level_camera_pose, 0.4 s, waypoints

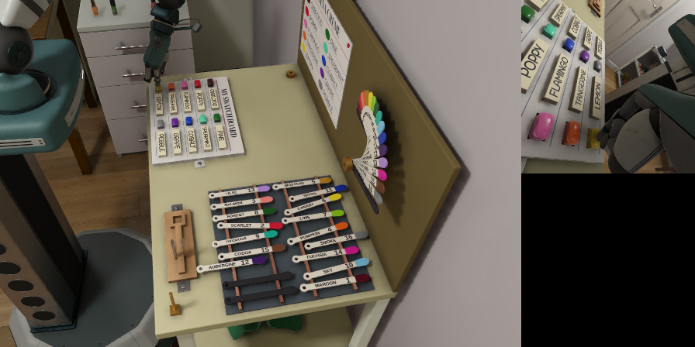R -282 797 1058, -16 99 3, -30 -2 -95, 0, tips 21 44 80, 18 47 124, 6 44 75. Base. Camera 1633, 1 75 67, 100 -2 0
R429699514484599503470498405000t500500500i500500500m500500500 B500500500

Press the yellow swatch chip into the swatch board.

R430703514484599503470498405000i500501500
